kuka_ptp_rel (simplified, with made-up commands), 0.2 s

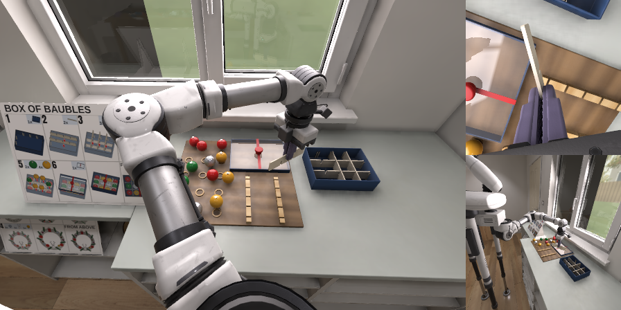R joints -53 105 87 106 74 88 -12, 719 -15 121, 0 0 -100, -66 -75 0, 2. Torso joints 547. Base. Head 16 45. Camera 248 22 561, 68 20 -71, 28 -96 0

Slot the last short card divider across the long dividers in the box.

PTP_REL {A1 2.68, A2 1.06, A3 0.94, A4 -1.75, A5 -0.40, A6 -0.66, A7 -8.73}
GRIP(3.9)
